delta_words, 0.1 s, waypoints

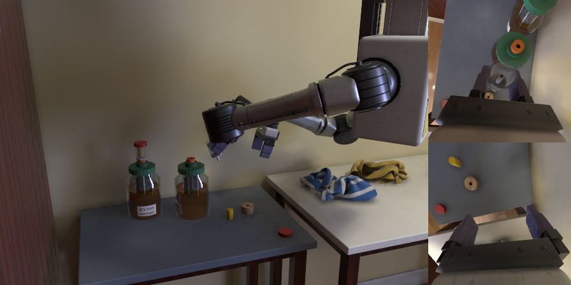R 177 508 1511, -29 96 -6, -21 0 98, 94. L -5 447 1366, -59 79 -17, -28 0 96, 39. Camera 715, 0 30 95, 100 2 0

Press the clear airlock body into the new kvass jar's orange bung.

R away 1 tipaway 0 L left 60 up 20 away 10 tipnear 4 tipleft 15 close 39
